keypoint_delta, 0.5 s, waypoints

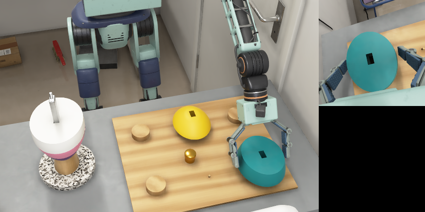R 291 1021 786, 13 82 -55, -97 0 -23, 138. Base. Camera 1065, 0 71 70, 100 0 0

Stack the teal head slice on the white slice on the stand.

R500500500458500490542499511 B500500500
